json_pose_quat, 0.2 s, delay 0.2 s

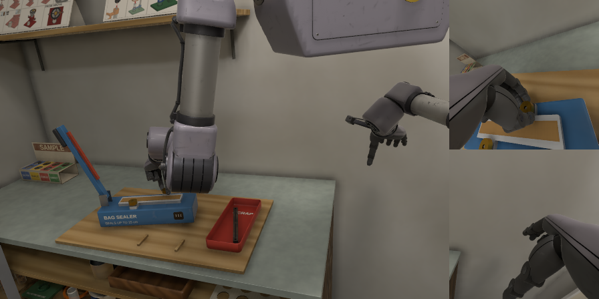R 304 -285 172, 33 -8 -94, 55 -79 26, 96, tips 15 -12 123, 26 105 124, 5 106 125, -16 106 122, -40 102 103. L 441 370 99, 0 1 -100, -98 -22 0, 19, tips 15 -29 124, 22 -63 125, 5 -63 125, -12 -42 57, -27 -39 52. Base. Camera -562 318 570, 93 -14 -34, -18 -98 -9
{"right": {"position": [0.304, -0.285, 0.172], "rotation": [0.089, 0.936, 0.308, 0.147], "gripper": 0.096, "thumb": [0.015, -0.012, 0.123], "index": [0.026, 0.105, 0.124], "middle": [0.005, 0.106, 0.125], "ring": [-0.016, 0.106, 0.122], "little": [-0.040, 0.102, 0.103]}, "left": {"position": [0.441, 0.370, 0.099], "rotation": [0.002, -0.782, 0.624, 0.004], "gripper": 0.019, "thumb": [0.015, -0.029, 0.124], "index": [0.022, -0.063, 0.125], "middle": [0.005, -0.063, 0.125], "ring": [-0.012, -0.042, 0.057], "little": [-0.027, -0.039, 0.052]}, "base": [0.000, 0.000, 0.000]}

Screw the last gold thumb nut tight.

{"right": {"rotation": [0.090, 0.936, 0.308, 0.147]}, "left": {"position": [0.440, 0.372, 0.099], "rotation": [-0.001, -0.435, 0.900, 0.002], "gripper": 0.004, "thumb": [0.017, -0.051, 0.117], "index": [0.021, -0.052, 0.122], "middle": [0.005, -0.053, 0.121], "ring": [-0.012, -0.042, 0.056]}}
